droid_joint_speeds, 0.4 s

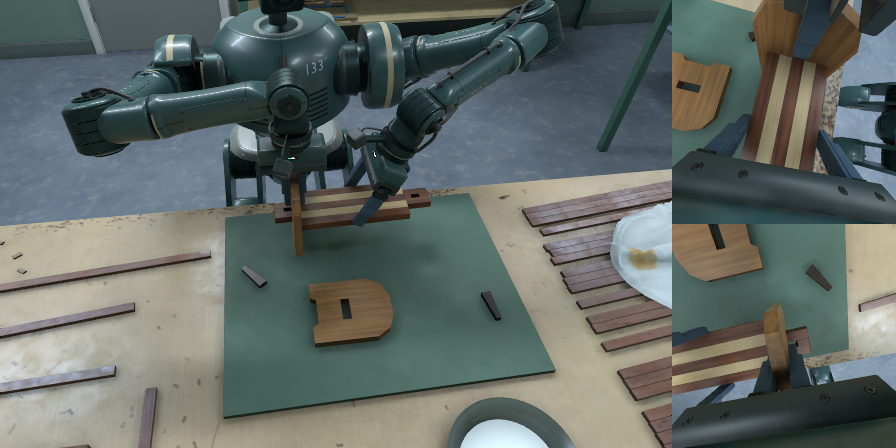R joints 108 16 -83 102 -71 99 -93, 369 -6 124, 1 -2 -100, 1 -100 2, 14. L joints -46 129 56 122 131 -54 -36, 369 107 98, 1 -49 -87, -100 -1 -1, 90. Torso joints 266. Base. Camera 1035 -25 735, -69 10 -72, 14 99 0

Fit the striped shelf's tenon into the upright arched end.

[0.00, 0.00, 0.00, 0.00, 0.00, 0.00, 0.00, 1.00, 0.00, 0.00, 0.00, -0.01, 0.01, -0.01, 0.00, 0.09, 0.000, 0.000, 0.000, 0.000]
